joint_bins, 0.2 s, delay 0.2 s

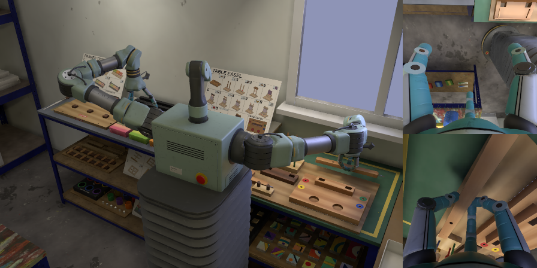R joints 84 44 -101 57 -110 81 -10, 616 -423 73, 10 0 -99, -99 0 -10, 16, tips 0 -30 147, 8 7 144, -3 6 145. L joints 38 113 -18 126 -102 117 -75, 243 460 350, 0 0 -100, 48 -88 0, 142, tips 0 82 147, 71 -41 147, -71 -41 147. Torso joints 376. Base. Camera -985 -630 1131, 74 45 -50, 51 -86 -3

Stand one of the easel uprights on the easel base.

126 139 133 147 129 116 124 2 128 128 128 128 128 128 128 128 128 128 128 128 128 128 128 128 255 128 128 128 128 128 128 128 128 128 128 128 128 128
